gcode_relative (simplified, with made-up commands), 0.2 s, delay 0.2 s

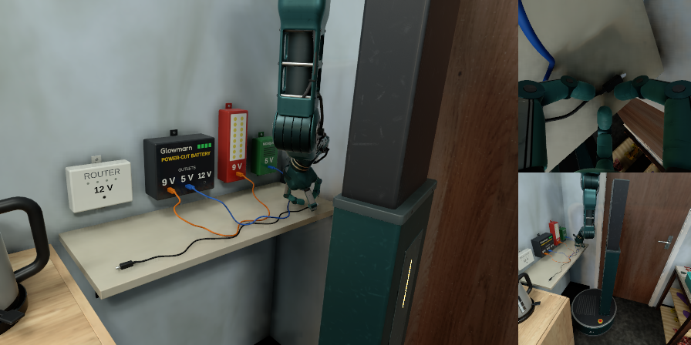R 207 -340 17, -10 -46 -88, -94 -26 24, 25, tips 0 -21 136, 18 11 137, -18 10 136. Base. Camera -286 631 433, 56 -78 -29, -80 -59 5

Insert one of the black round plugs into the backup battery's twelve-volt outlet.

G91 G1 X-0.3 Y-1.4 Z-3.5
